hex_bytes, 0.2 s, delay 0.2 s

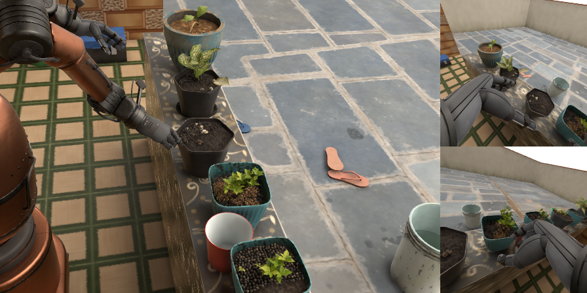R -74 782 954, 36 83 42, 79 -3 -61, 26, tips 13 12 104, 13 65 105, 5 37 62, -8 34 55. L -245 614 1136, 74 59 -32, -24 -21 -95, 81, tips 13 10 103, 18 -89 104, 3 -89 105, -11 -90 102. Camera 1046, 4 64 77, 100 -7 0

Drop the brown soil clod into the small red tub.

92E7A79E8864768754B607F87D08037F88268017F37FF80380D800807800800800800800800000800800800800800800800800800800800800
